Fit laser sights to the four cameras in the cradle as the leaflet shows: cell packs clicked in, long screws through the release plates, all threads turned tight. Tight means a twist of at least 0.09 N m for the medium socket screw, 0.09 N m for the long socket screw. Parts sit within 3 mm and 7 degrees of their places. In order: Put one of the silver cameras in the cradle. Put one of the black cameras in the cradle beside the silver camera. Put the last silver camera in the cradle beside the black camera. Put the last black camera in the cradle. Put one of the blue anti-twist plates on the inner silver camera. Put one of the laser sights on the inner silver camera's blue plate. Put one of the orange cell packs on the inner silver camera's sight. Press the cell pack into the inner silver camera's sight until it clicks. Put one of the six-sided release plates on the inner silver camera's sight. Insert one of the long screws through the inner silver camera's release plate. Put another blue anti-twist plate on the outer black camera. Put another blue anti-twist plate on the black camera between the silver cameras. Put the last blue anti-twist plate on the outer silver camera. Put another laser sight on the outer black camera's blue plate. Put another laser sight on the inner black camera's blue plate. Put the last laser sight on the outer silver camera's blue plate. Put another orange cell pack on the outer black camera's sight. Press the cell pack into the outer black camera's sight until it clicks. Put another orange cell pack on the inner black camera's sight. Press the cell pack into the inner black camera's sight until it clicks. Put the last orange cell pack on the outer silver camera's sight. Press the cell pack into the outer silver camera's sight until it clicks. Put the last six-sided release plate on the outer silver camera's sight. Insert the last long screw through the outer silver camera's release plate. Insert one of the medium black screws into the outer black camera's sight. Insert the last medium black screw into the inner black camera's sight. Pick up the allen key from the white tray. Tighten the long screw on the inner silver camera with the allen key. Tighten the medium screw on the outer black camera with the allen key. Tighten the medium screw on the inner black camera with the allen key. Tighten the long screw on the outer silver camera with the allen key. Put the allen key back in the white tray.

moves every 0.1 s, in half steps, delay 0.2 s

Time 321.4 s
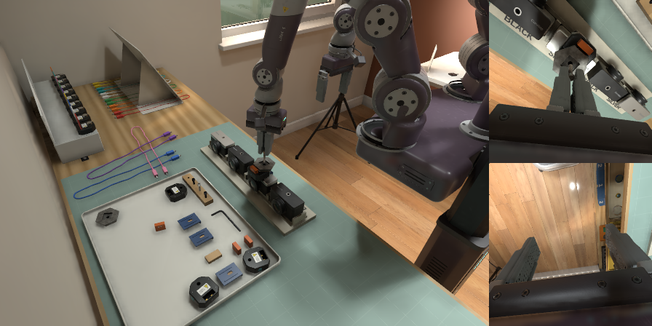C538 R569614480500600501418500442094e618507466 L515629426501600500409500542009e538507417

hold
L502500500500502500500
hold
L502504500
L504506501
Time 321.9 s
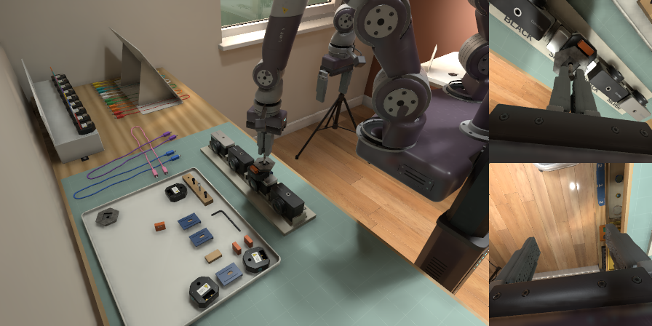C538 R569614480500600501418500442094e618507466 L515629426501600500409500542009e538507417

L504508499
L504510499
L502510500
L502508500
L504508499
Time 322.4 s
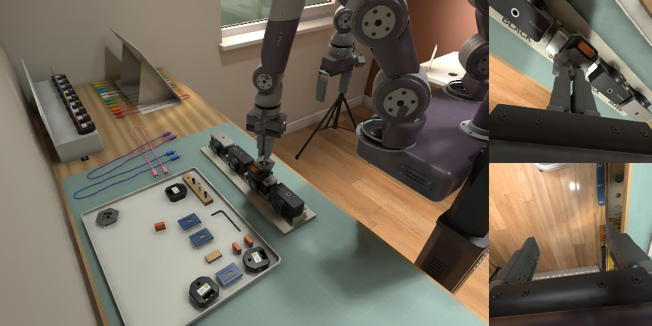C538 R569614480500600501418500442094e618507466 L515632426501600500410501543009e536509417

L504508499
L502510500
L502510500
L502508500
L502506498
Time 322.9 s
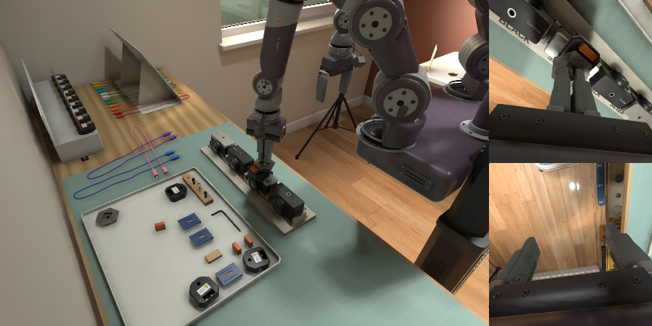C538 R569614480500600501418500442094e618507466 L515635426501600500410501543009e533511418

L504504499
L504502501
hold
hold
L500498498
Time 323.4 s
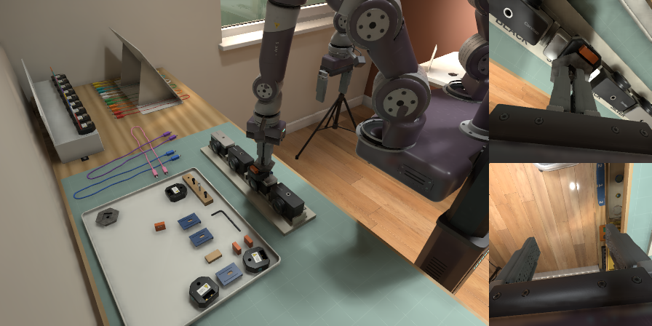C538 R569614480500600501418500442094e618507466 L515637426501600500410500543009e532513419

hold
hold
hold
L502496500500500500511
hold
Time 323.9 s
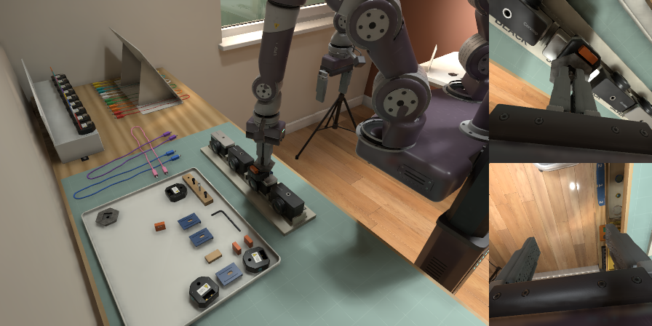C538 R569614480500600501418500442094e618507466 L515637426501600500410500543009e532513419

hold
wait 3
L500476498
L497454496500496500500
L480460483500486500500
L460480470500474500500
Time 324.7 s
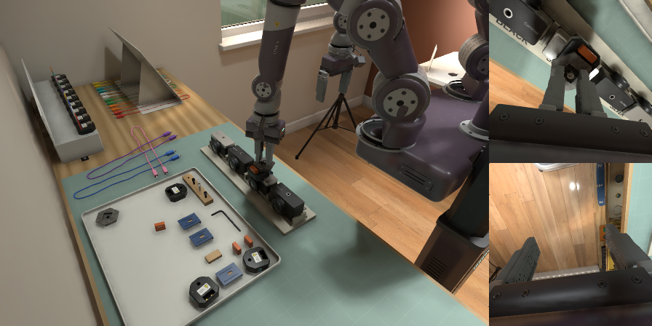C538 R569614480500600500418500442094e618507466 L515635426501600500410501543020e533511418

L439506458500462500500
L422526447500454500540
L411538438498448502540
L406540433498442502529
L404542433500440502500
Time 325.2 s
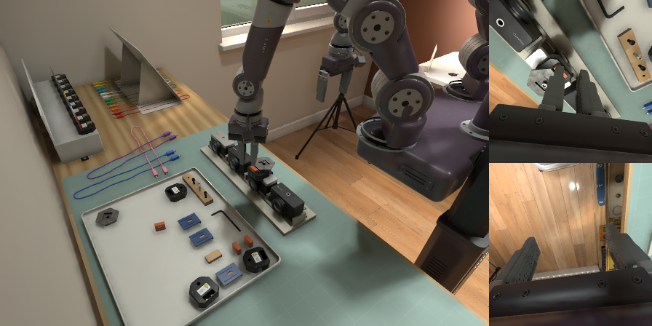C538 R569614480500600500418500442094e618507466 L501633417501600501401501516034e529512410

L402542432498440502500
L411538438498444502500
L423536445497452504500
L439538456497462504500
L456540468500472502500
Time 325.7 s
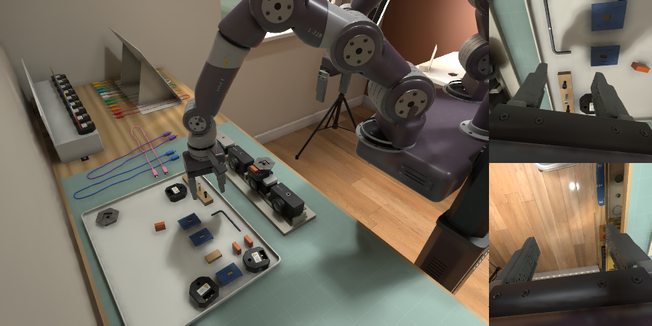C538 R569614480500600500418500442094e618507466 L474644399502600501408502461063e513530399

L476540483500484502500
L493536495
L500520500
hold
L504498501500500502500
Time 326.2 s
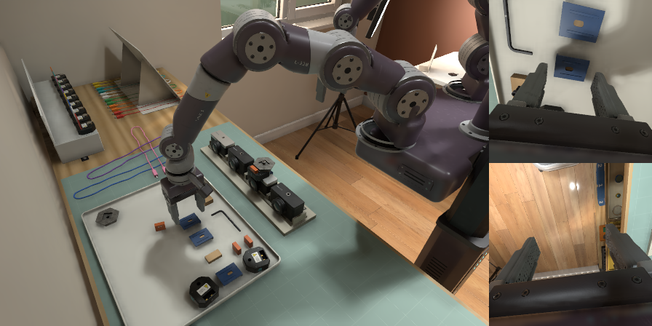C538 R569614480500600501418500442094e618507466 L463655392501600500419501442063e507544394

hold
hold
L500510500
L498524500
L500526500
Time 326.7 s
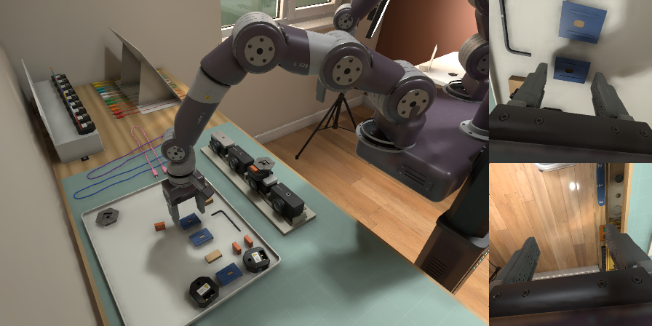C538 R569614480500600501418500442094e618507466 L464656392500600500419500442063e507544394

L502522500
hold
L504500501500500500460
L504498501500500500460
L502498500500500502460
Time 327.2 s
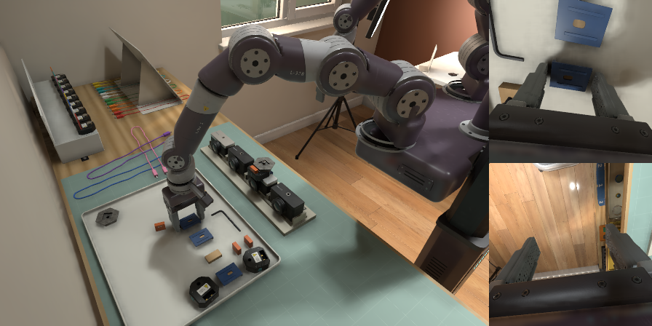C538 R569614480500600501418500442094e618507466 L463662392500600500419500442063e505549394

L502498500500500502490
L502498500500500500490
L502498498500500500490
L502494498
L506476501
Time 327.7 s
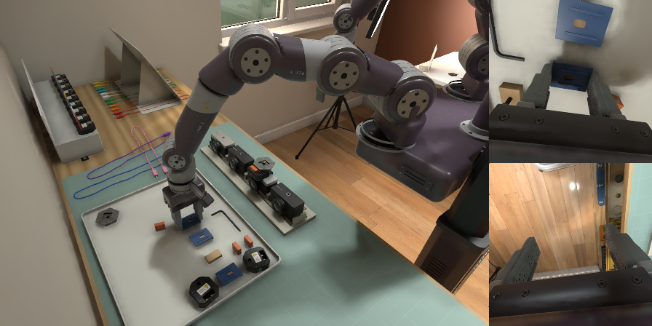C538 R569614480500600501418500442094e618507466 L463662392500600500419500442050e505549394

L510456501
L528448504
L548452506
L571460512
L589468514
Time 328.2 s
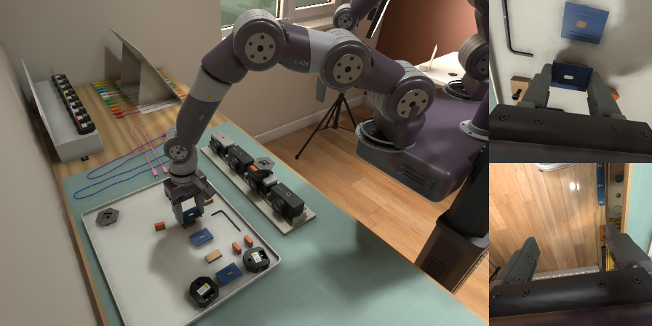C538 R569614480500600501418500442094e618507466 L466655393499600500419499442050e508541395

L605470516
L613468517
L617468518500502498500
L616468520
L614468519
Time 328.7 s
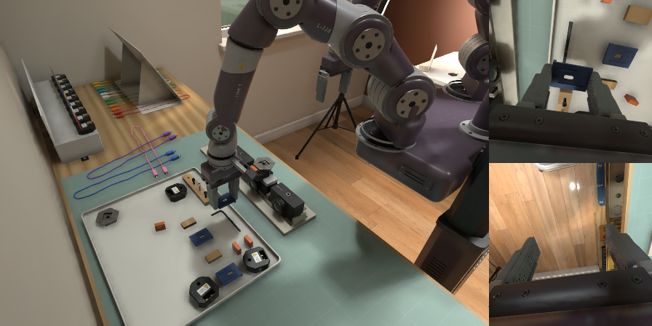C538 R569614480500600501418500442094e618507466 L490646396499600500419499442050e518524397

L611470517
L595476515
L579482513e539480509
L561502508
L548522506
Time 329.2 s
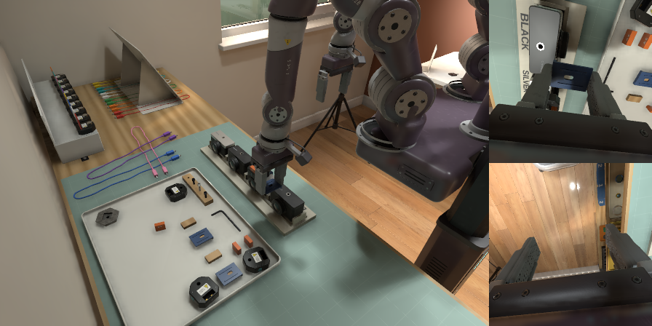C538 R569614480500600501418500442094e618507466 L519638401499600500418499443050e531512400

L528532504
L510530501
L504516501
L504504501500500500500
hold
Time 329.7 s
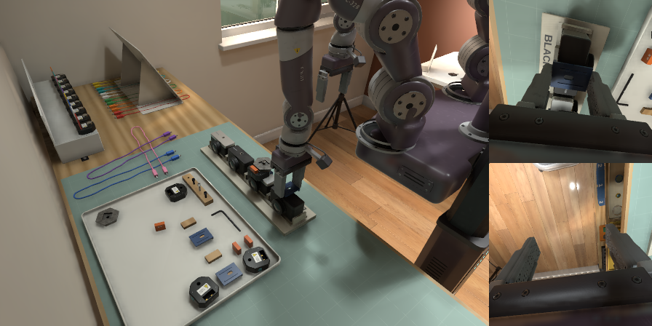C538 R569614480500600501418500442094e619508466 L530643402500600500418500443050e529516402

hold
L502502500500502500500
L502506502
L502512502
Re500498500 L502514500e496516499
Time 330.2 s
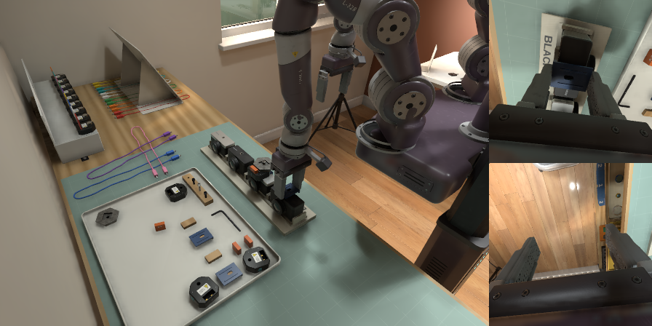C538 R569614480500600501418500442094e619508466 L530644403500600500418500443050e528517402

L500510498500500500500
L500504498
hold
hold
L502500500500500500511
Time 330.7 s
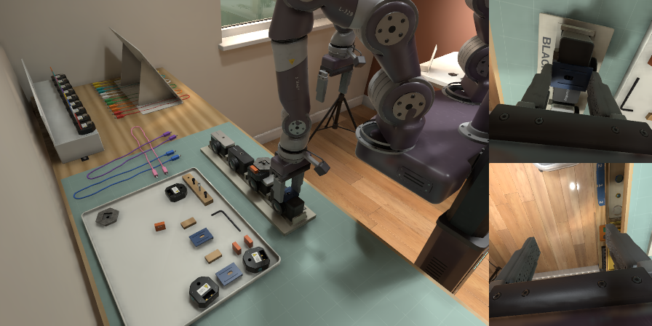C538 R569614480500600501418500442094e618507466 L530648403501600500418500443050e526521402

hold
hold
hold
L502494498
L502474498
L496454497
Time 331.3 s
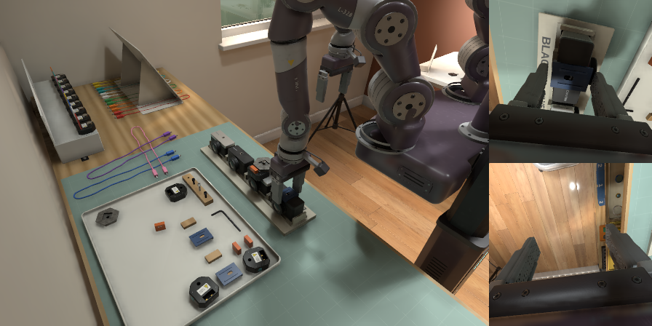C538 R569614480500600501418500442094e618507466 L530648403501600500418501443061e526521402

L479456491
L458468480
L435490471
L416510465500498500503
L401522456
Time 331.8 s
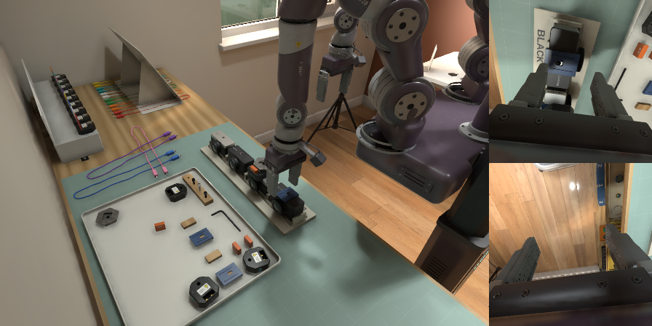C538 R570614480500600500418500442094e618507466 L524639400500600500418500443061e533513400

L394524451
L390522451500500502500
L392522451
L399522456
L412520462500498502500
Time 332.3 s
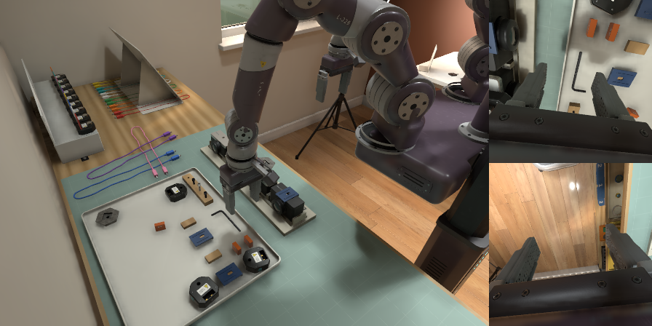C538 R569614480500600501418500442094e619507466 L496644389501600501418502443064e522522391

L432524469
L451530477
L473534488
L490532497
L500520500
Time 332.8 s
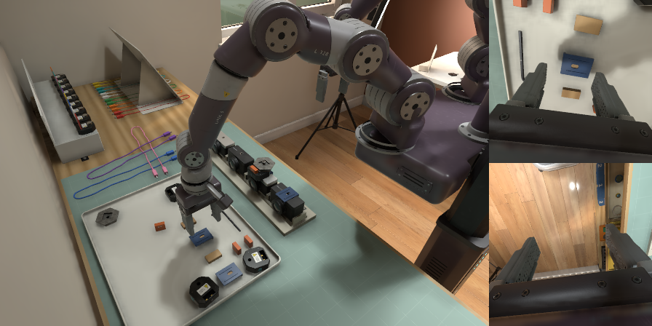C538 R569614480500600501418500442094e619507466 L474651379502600501419502442064e512537386

hold
hold
hold
L502510500500500502500
L502524500
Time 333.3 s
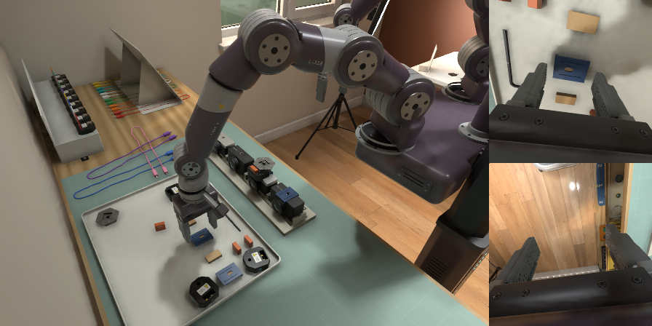C538 R569614480500600501418500442094e619507466 L473656379501600501419501442064e511541385

L502526500
L504522499
L504512499
L504502501498500502460
L502496500498500502460
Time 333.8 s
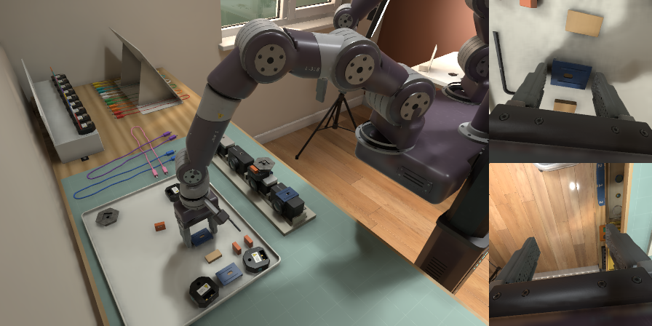C538 R569614480500600501418500442094e619507466 L472662379500600501419500442064e509545385

L502496500500500500460
L502498500502500500490
L502498500500500500490
L502498498500500500490
L502494500
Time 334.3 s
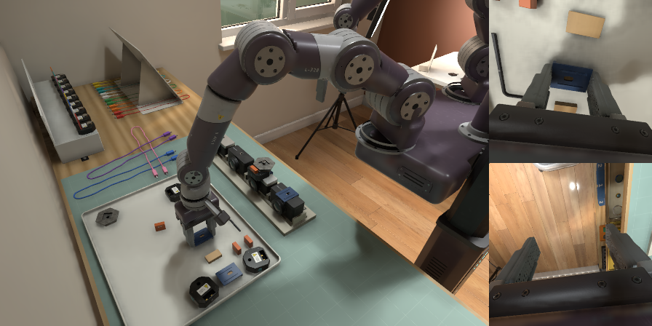C538 R569614480500600501418500442094e619507466 L473662379500600500419500442050e509546385

L502474500
L504450501
L507434509
L510428519
L517438541
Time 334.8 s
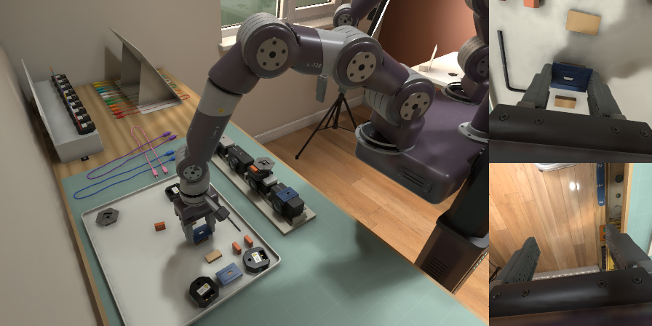C538 R569614480500600501418500442094e619507466 L473657379499600500419500442050e511541386

L524452562
L531462585
L537466600
L540464608
L540464610
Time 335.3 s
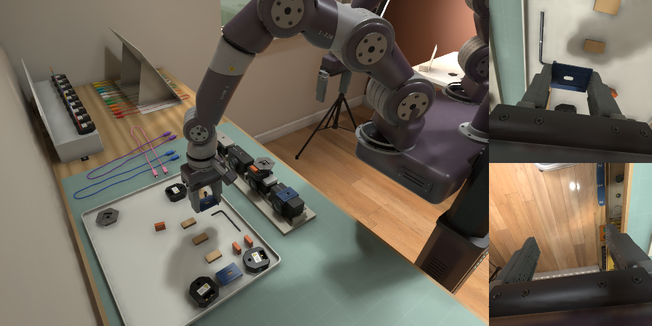C538 R569614480500600501418500442094e619507466 L478642393499600500419499442050e517527395

L542464611
L542464609502502498500
L540466606
L539468602
L534478591
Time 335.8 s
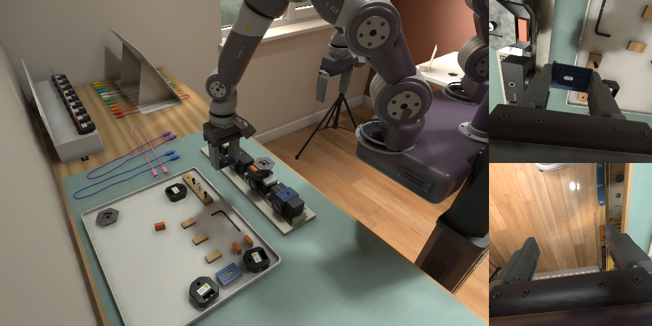C538 R569614480500600501418500442094e618507466 L488633423499600499418499442050e527518413

L530492579
L522518561
L516544543
L511556522
L505552507
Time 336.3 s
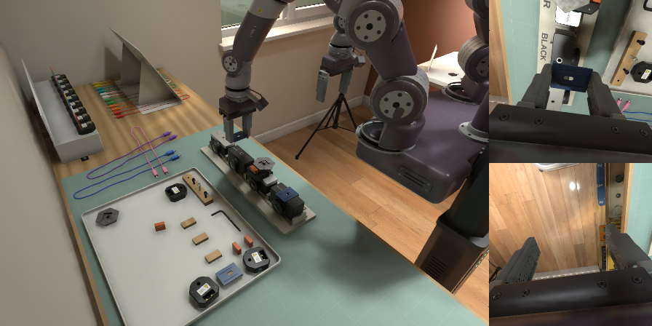C538 R569614480500600501418500442094e618507466 L497630446500600499418500443050e533516426

L502544500
L502534498
L502516500
hold
hold
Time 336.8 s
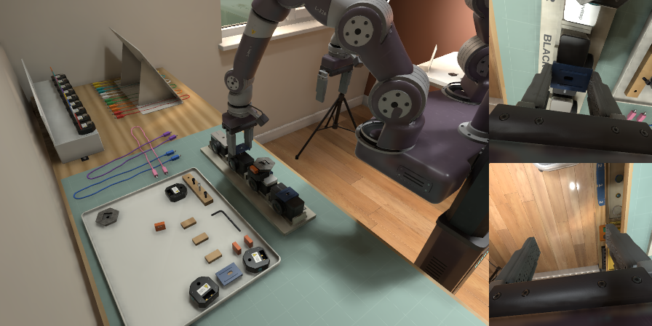C538 R569614480500600501418500442094e619507466 L498643449500600500418500443050e527525431

hold
L506502499500502500500
L508506501
L506512501
L504514501
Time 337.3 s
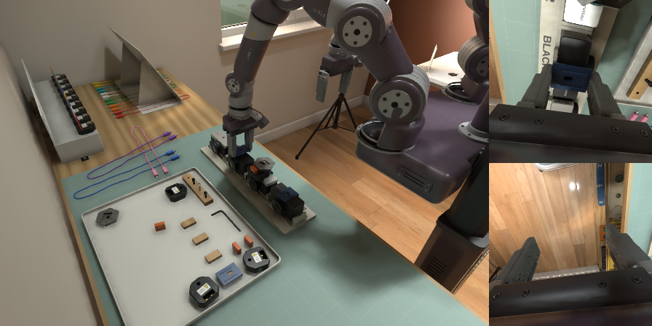C538 R569614480500600501418500442094e619507466 L498645449500600500418500443050e527526431

L502510498
L500506498
hold
hold
hold
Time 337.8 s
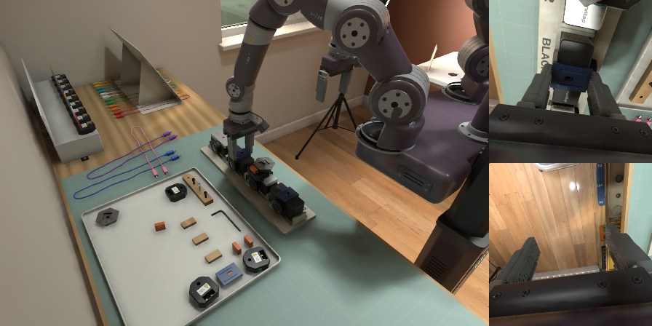C538 R569614480500600501418500442094e619507466 L498648449500600500418500443050e526528432

L500498500
hold
L500498500
L502498500498500500511
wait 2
L502498498
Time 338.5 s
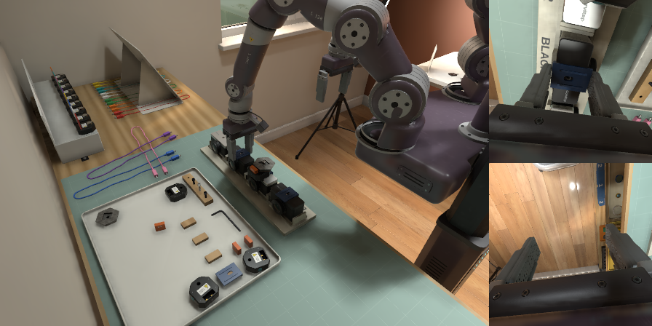C538 R569614480500600501418500442094e619507466 L498648449500600499418500443062e525529432

L502494498
L502476500
L504452501
L504432497
L504424488
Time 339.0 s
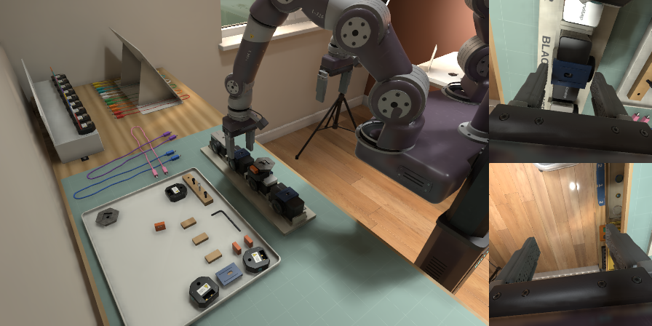C538 R569614480500600500418500442094e619507466 L498644449500600499418500443061e526527432

L500432468
L500452443
L496482423500500500500
L494506410500500500494
L493518398
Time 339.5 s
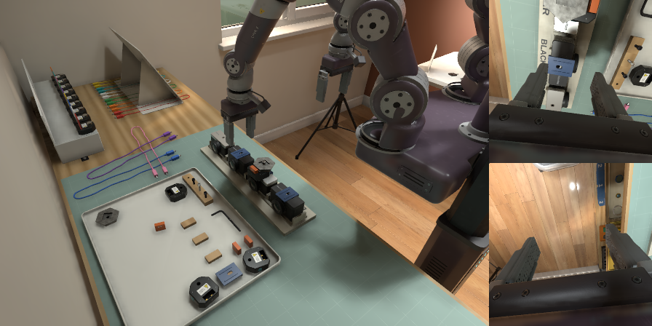C538 R569614480500600500418500442094e618507466 L498628440500600500418500443061e534515424

L495524386
L496526382
L496526382
L494524382498498502500
L496524382
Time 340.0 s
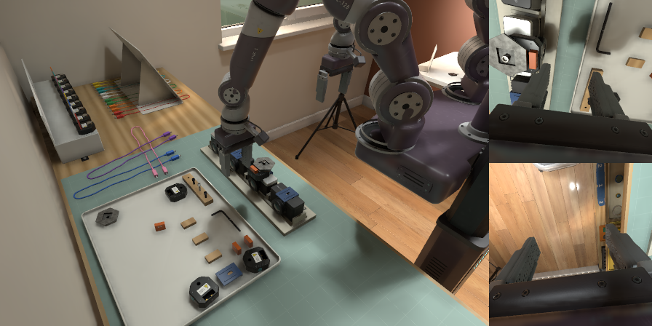C538 R569614480500600500418500442094e619507466 L495635410501600501418501443055e529516408

L496526380
L494526380
L493526384498498500500
L495524388
L497522401
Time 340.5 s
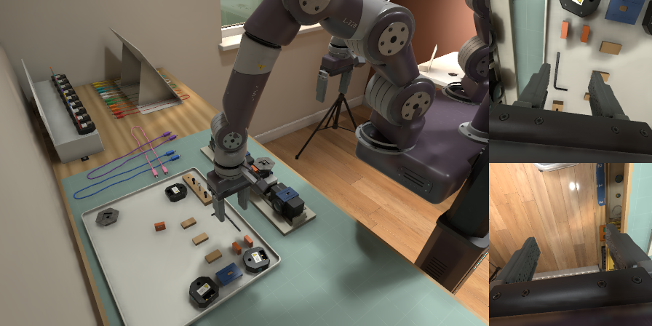C538 R569614480500600500418500442094e619507466 L493642378500600501418501443055e524522387

L497522417
L498532437
L500544458
L499542476
L501532492
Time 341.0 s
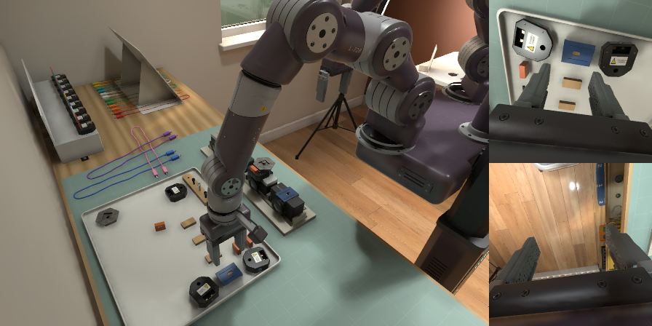C538 R569613480500600501418500442094e619507466 L491650356501600501418501442055e522531371

L502518498
hold
hold
hold
L500512502
L499526504
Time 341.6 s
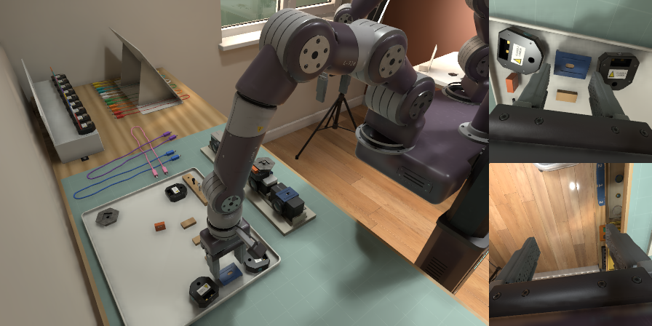C538 R569613480500600501418500442094e619507466 L491656354500600500418500442055e520537368

L500528502500498500500
L502522500
L502510500
L504502501500500502460
L502498500500500502460
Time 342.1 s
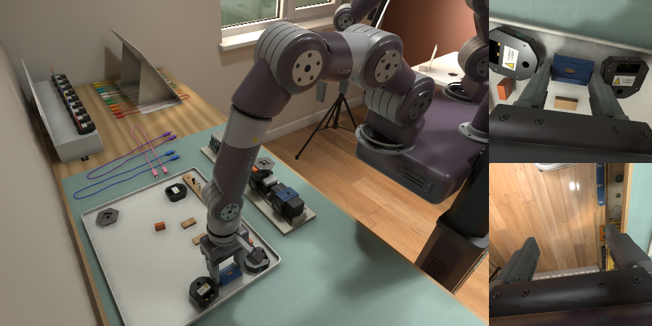C538 R569614480500600501418500442094e619507466 L490662354501600500419501441055e518542367

L502496500500500500460
L502498500500500500490
L500498500500500500490
L502498500500500500490
L502494500
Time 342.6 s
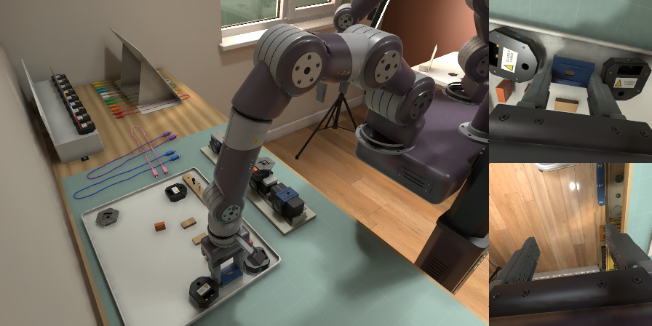C538 R569614480500600501418500442094e619507466 L490662354500600500419500441050e518542367

L502476500
L501454504
L501446520
L499450540
L496464562
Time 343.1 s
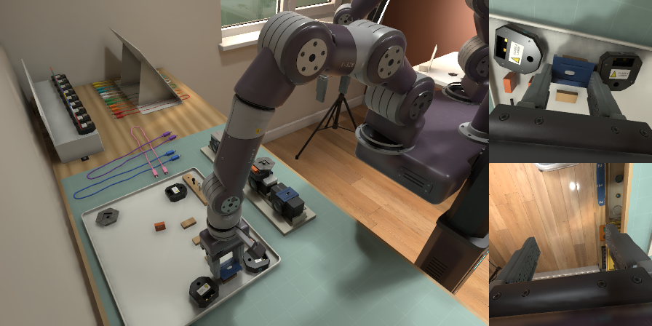C538 R569613480500600501418500442094e619507466 L490656355500600500419500441050e520538368

L495478580502502500500
L493484598
L491484614
Re498502500 L492484620e486484577
L494484620
